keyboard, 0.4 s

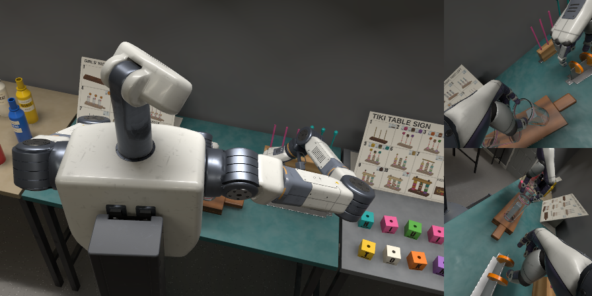R 253 1144 1009, 0 100 0, -98 0 21, 35, tips 15 14 125, 15 84 125, 6 43 74, -10 40 66, -22 39 59. L 37 1093 992, 0 100 -3, -23 -3 -97, 21, tips 15 -22 125, 15 -70 126, 6 -45 63, -10 -42 57, -22 -41 51. Base. Camera 1281, 5 71 70, 100 -7 0

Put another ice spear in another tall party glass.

R> x24 thumb 0 9 0 index 0 -15 0 L> z7 thumb 0 -3 0 index 0 2 0 middle 0 1 9 ring 0 0 4 little 1 3 6
